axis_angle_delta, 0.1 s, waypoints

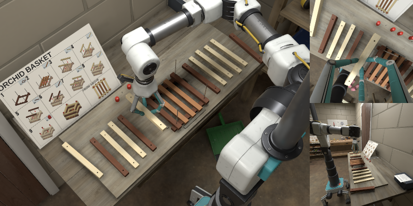R 425 -4 135, 0 1 -100, -2 -100 -1, 26, tips 0 -16 199, 18 11 199, -17 11 199. Base. Camera -75 430 1264, 38 -36 -85, -70 -71 -1

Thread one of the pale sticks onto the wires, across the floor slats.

position: 0.1 -0.6 3.0; rotation: -0.03 0.05 -1.00 6.4; gripper: 1.1; thumb: 0.0 1.5 -0.5; index: -0.6 -1.3 -0.3; middle: 0.6 -1.3 -0.3
base: 0.0 0.0 0.0
